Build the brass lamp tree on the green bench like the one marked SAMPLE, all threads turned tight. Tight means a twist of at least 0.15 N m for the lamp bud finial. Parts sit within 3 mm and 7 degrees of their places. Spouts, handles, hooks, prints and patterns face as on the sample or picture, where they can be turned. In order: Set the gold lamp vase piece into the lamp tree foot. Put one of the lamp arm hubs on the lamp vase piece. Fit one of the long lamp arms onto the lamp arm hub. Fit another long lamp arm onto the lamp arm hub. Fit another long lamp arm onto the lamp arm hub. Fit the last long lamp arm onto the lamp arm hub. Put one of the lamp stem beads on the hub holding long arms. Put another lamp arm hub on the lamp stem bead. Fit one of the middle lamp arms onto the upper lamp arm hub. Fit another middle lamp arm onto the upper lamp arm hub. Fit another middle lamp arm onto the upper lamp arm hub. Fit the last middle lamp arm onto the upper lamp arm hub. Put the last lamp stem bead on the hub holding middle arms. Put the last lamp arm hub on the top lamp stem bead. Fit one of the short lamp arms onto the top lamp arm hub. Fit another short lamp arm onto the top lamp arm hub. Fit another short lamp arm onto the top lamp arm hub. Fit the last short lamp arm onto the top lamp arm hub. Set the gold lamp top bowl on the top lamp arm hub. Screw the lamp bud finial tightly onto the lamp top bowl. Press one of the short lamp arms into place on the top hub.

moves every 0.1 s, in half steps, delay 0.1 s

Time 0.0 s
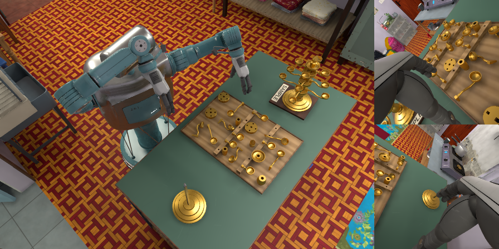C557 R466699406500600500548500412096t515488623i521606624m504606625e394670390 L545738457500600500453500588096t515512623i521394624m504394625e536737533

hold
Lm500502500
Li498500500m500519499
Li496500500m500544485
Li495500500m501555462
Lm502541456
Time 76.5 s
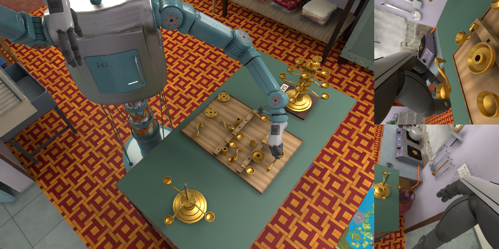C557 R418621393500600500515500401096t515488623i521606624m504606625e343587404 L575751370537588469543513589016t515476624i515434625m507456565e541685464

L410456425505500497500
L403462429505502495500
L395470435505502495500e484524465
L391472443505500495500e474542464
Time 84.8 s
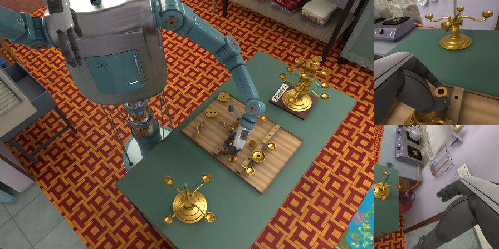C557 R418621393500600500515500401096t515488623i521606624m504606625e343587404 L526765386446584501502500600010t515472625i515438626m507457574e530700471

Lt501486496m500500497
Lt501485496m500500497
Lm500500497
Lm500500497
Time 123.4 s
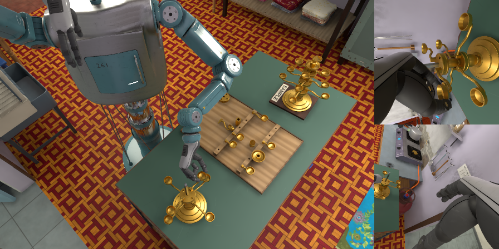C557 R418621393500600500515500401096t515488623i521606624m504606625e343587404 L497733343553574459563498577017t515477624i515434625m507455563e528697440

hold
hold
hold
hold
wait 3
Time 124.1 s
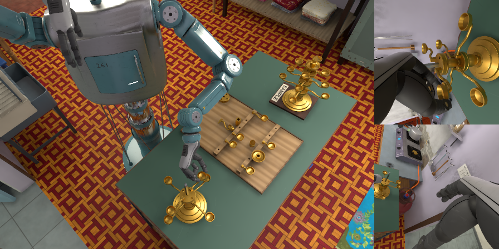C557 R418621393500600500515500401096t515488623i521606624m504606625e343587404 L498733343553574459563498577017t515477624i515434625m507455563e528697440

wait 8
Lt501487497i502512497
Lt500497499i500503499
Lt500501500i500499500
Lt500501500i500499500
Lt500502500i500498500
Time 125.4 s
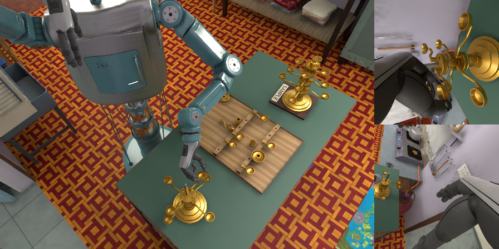C557 R418621393500600500515500401096t515488623i521606624m504606625e343587404 L498733343553574459563498577020t515479624i515433626m507455563e528697440

Lt500502500i500498500
Lt500506500i500491500m500501503
Lt500512500i500487500m500501506
Lt500509500i500488500
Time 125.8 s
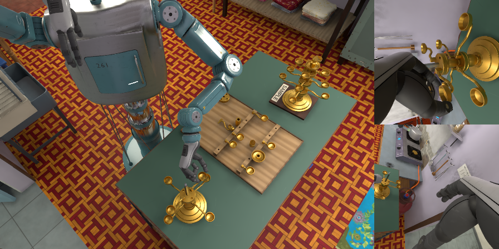C557 R418621393500600500515500401096t515488623i521606624m504606625e343587404 L497733343553574459563498577027t515483624i515427626m507456564e528696440

Lt500504500m500500506
Lt500499500m500500506
hold
L498498501
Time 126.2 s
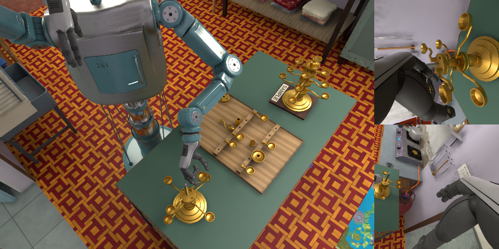C557 R418621393500600500515500401096t515488623i521606624m504606625e343587404 L497733343553574459563498577037t515489624i515418626m507457572e528696440

L495486505
L497476512501496502500
L514474524503488505500
L531480539504478507500
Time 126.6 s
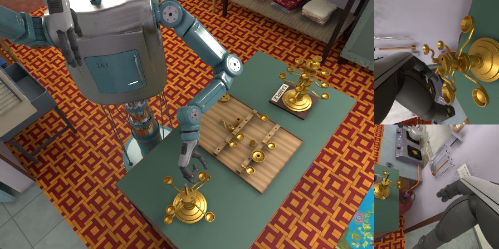C557 R418621393500600500515500401096t515488623i521606624m504606625e343587404 L497729345553575460562498579036t515489625i515418626m507456574e529696441

L546488553508466510500
L556492562511456515500
L563494566510446519500
L569498568509438523500
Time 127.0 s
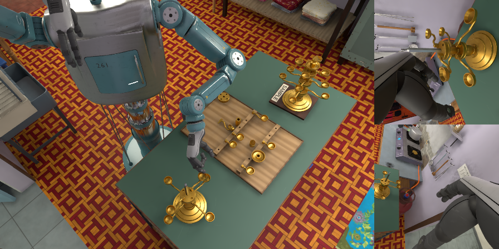C557 R418621393500600500515500401096t515488623i521606624m504606625e343587404 L507727357554582479539498592036t515489625i515418626m507456574e533694448

L572502566508432527500
L570502566503430528500
L570504566501428527500
L570506566497428528500
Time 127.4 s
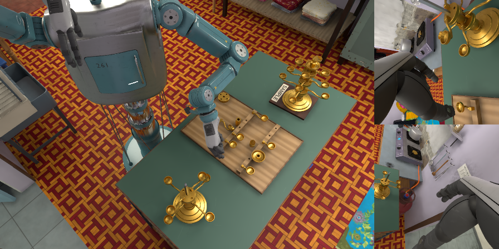C557 R418621393500600500515500401096t515488623i521606624m504606625e343587404 L522727372540591506492497600036t515489625i515418626m507456574e536692457

L571508568493430527500e516480558
L571510570490430524500e516478566
L573512571486432523500e509482570
L572516572484434521500e499492576
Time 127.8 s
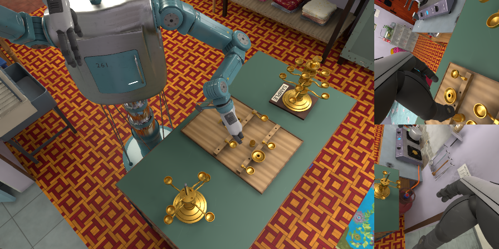C557 R418621393500600500515500401096t515488623i521606624m504606625e343587404 L536730387515598515444496583036t515489625i515418626m507456574e539688471

L570518572485442517500e486502577
L569520570486450513500e475510574
L563522566487460509500e470512567
L563524566491470504500
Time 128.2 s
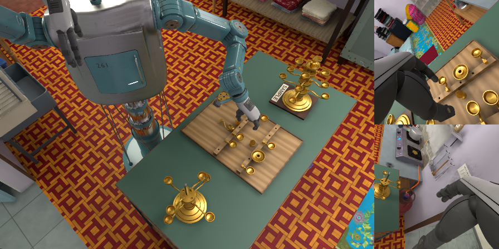C557 R418621393500600500515500401096t515488623i521606624m504606625e343587404 L550733401498600506417495555036t515489625i515418626m507456574e535690487

L572534574496484501500
L578544580
L573552577
L560554563
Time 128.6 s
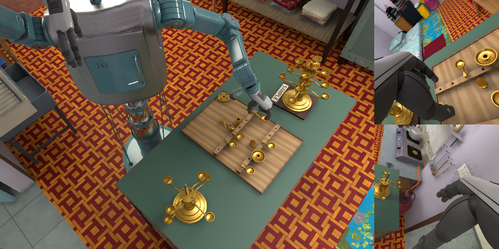C557 R418621393500600500515500401096t515488623i521606624m504606625e343587404 L565741416496600503411495546036t515489625i515418626m507456574e528690500

L544556546
L529554530
L514548516
L507534506e499506498
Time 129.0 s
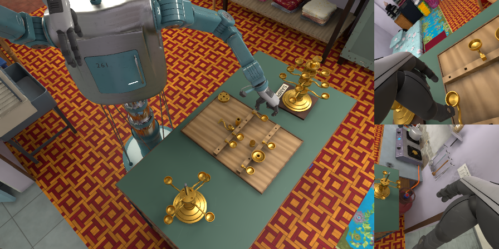C557 R418621393500600500515500401096t515488623i521606624m504606625e343587404 L574753425496600503412495546036t515489625i515418626m507456574e525691502

L501518502
hold
hold
L499520498t500499500i501501500
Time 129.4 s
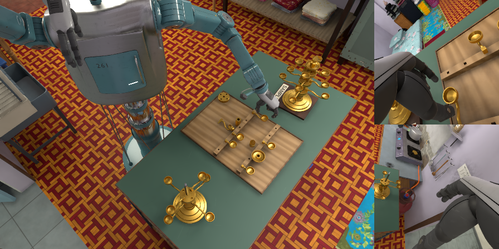C557 R418621393500600500515500401096t515488623i521606624m504606625e343587404 L574756426497600503412496546036t515489625i515418626m507456574e525692502

L501540496499502502500t500495500i501504500
L501542496
L501530498t500496500i500505500
L500516500t500496500i500505500
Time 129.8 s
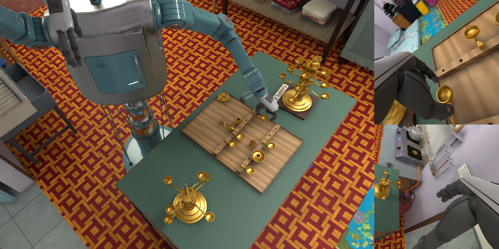C557 R418621393500600500515500401096t515488623i521606624m504606625e343587404 L574763425496600503412495547031t515485625i516421626m507456574e524694500

Lt500496500i500505500
Lt500496500i500506500
L500500500t500496500i500506500
Lt500496500i500506500
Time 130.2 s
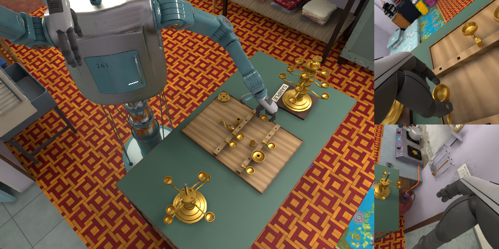C557 R418621393500600500515500401096t515488623i521606624m504606625e343587404 L574764425496600503412495547023t516481625i516428626m507456574e524695499

Lt499495500i499506500
Lt499495500i499501500
Lt500495500
Lt500496499i501508498
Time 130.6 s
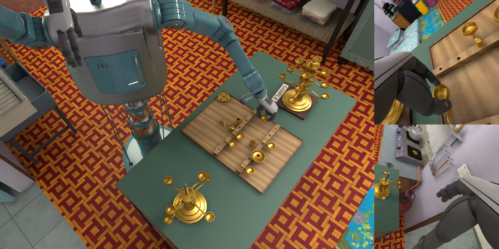C557 R418621393500600500515500401096t515488623i521606624m504606625e343587404 L574764425496600503412495547018t515476625i515430626m507456574e524695499

Lt501490497i502515496m500500498
Lt501483495i503521494m500500497
Lt502482495i503520494m500500497
Lm500500497
L500490500m500500497
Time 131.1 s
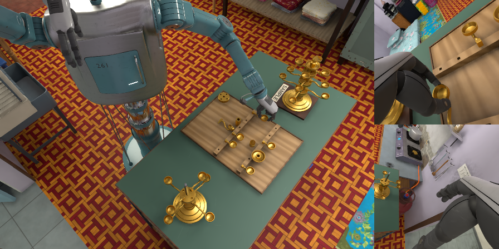C557 R418621393500600500515500401096t515488623i521606624m504606625e343587404 L574764425496600503412495547016t515476624i515433625m507456571e524695499

L500470500m500500497
L498448493m500500497
L497430481
L493424457m500500497
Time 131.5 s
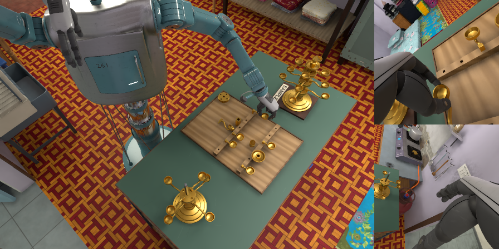C557 R418621393500600500515500401096t515488623i521606624m504606625e343587404 L574757424496600503412495547016t516476624i515433625m507456567e526692501

L488424429501500498500e538484458
L480430404e544488435
L472440392t501482495m500499498e544490417
L465450388498498499500e539494407
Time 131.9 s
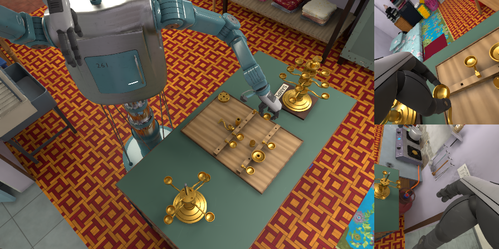C557 R418621393500600500515500401096t515488623i521606624m504606625e343587404 L570742408497600503412496547016t516476624i515433625m507456564e534689488

L459458386e528500400
L454464385e512512391
L449466386498500499500
L443470386
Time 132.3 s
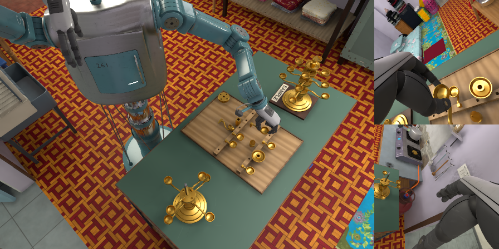C557 R418621393500600500515500401096t515488623i521606624m504606625e343587404 L562733385497600502411497546016t516476624i515433625m507455563e537691466

L438474387498500499500
L434476388499500498500
L431476391
L426478394
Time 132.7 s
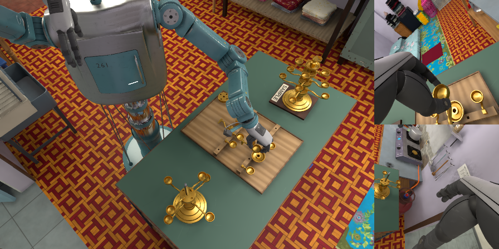C557 R418621393500600500515500401096t515488623i521606624m504606625e343587404 L548728361498600502411498546016t516476624i515433625m507455563e529695441

L423482397496500499500
L418484400
L414486403
L410488408498498499500
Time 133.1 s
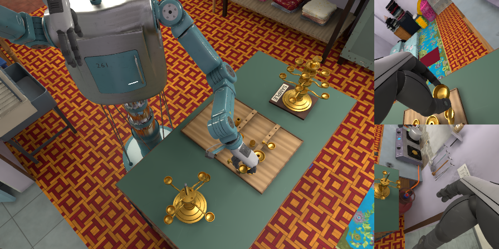C557 R418621393500600500515500401096t515488623i521606624m504606625e343587404 L532725340499600501411499546016t516476624i515433625m507455563e515693420

L409492412499498498500
L411494421
L416496433
L427500446
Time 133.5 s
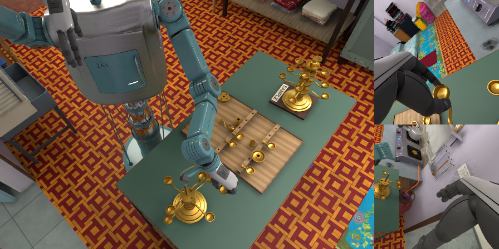C557 R418621393500600500515500401096t515488623i521606624m504606625e343587404 L513723322500600501411500545016t516476624i515433625m507455563e498686404

L439504457
L454512469
L472518482
L487518493
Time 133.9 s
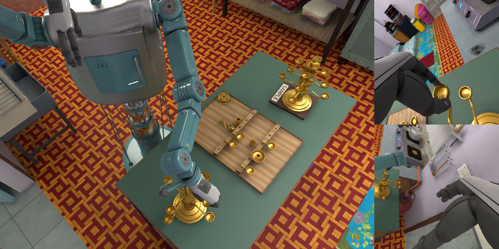C557 R418621393500600500515500401096t515488623i521606624m504606625e343587404 L501725314500600501411500545016t516476624i515433625m507455563e488680398

L495510497
hold
hold
hold
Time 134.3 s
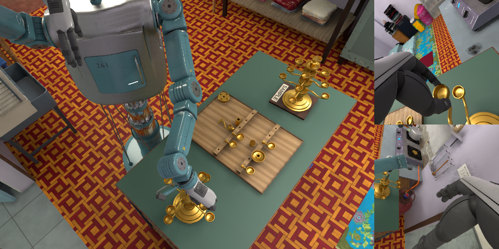C557 R418621393500600500515500401096t515488623i521606624m504606625e343587404 L500727314500600500411500545016t516476624i515433625m507455563e487680398

L502502501500502500500
L503504497502508499500
L502508494504510499500
L502510494
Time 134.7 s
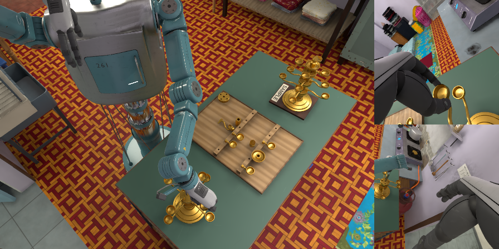C557 R418621393500600500515500401096t515488623i521606624m504606625e343587404 L500728313501600502413500549016t516476624i515433625m507455563e487680398

L501510498
L498510499
L498512501
L499514502
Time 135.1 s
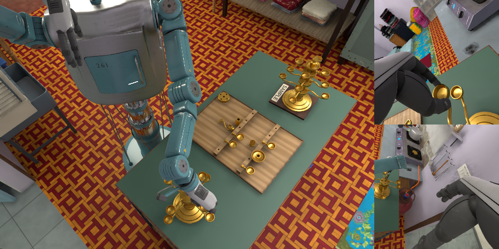C557 R418621393500600500515500401096t515488623i521606624m504606625e343587404 L500730313500600502413499549016t516476624i515433625m507455563e486680397

L500512500
L500510500
L500506500
L500504500
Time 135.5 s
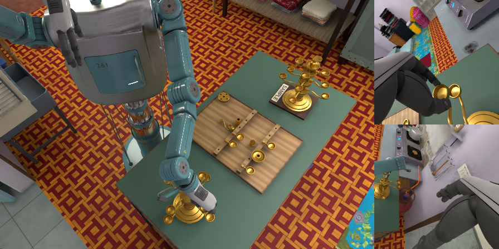C557 R418621393500600500515500401096t515488623i521606624m504606625e343587404 L500733313500600502413499549016t516476624i515433625m507455563e486680398

hold
hold
hold
Lt500489497i502512497
Lt500498500i500502500
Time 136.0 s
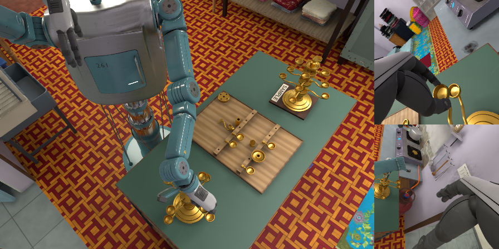C557 R418621393500600500515500401096t515488623i521606624m504606625e343587404 L500733313500600502413499549016t516476624i515433625m507455563e486680398

Lt500501500i500499500
Lt500501500i500498500
Lt500502500i500498500
Lt500502500i500498500
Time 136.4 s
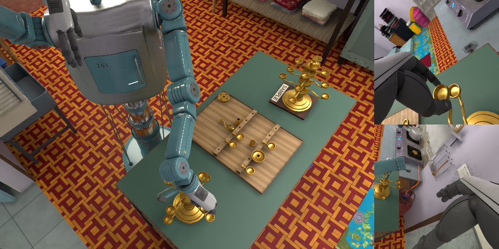C557 R418621393500600500515500401096t515488623i521606624m504606625e343587404 L500733313500600502413499549020t515478624i515430626m507455563e486680398

Lt500507500i500492500m500501503
Lt500511500i500488500m500501507
Lt500509500m500502507
Lm499500506
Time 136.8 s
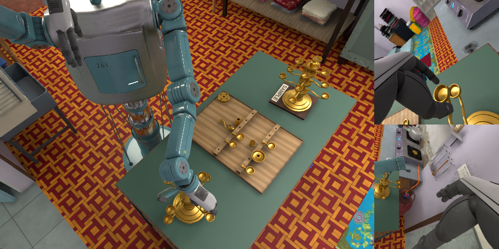C557 R418621393500600500515500401096t515488623i521606624m504606625e343587404 L500733313500600502413499549034t515487624i515419626m507457569e486680397

Lm499500505
hold
L500496500
L500484500
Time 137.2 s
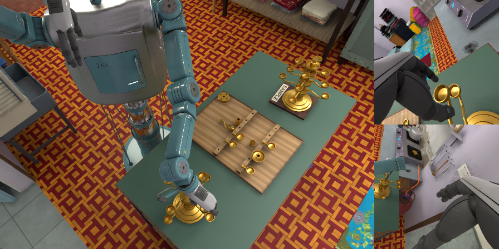C557 R418621393500600500515500401096t515488623i521606624m504606625e343587404 L500732313500600502413499549036t515489624i515418626m506457574e486680398

L502476509
L507476529
L517482554e559552542
L536488577e577560561
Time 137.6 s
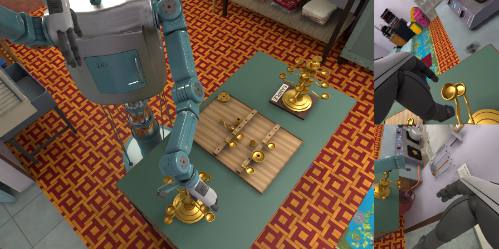C557 R418621393500600500515500401096t515488623i521606624m504606625e343587404 L502728318501600502413500549037t515489624i515418626m506457574e493686402

L552494594e582558575
L564496603e583550586
L567498608
L571500609
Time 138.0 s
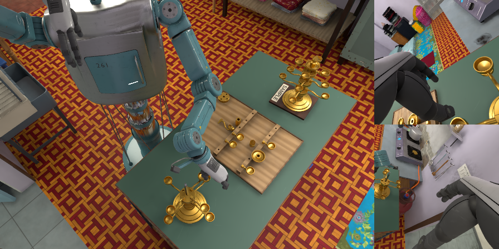C557 R418621393500600500515500401096t515488623i521606624m504606625e343587404 L514727339501600501413500549037t515489624i515418626m506457574e510697420

L571502609
L571504609
L569506609
L565510608502498501500
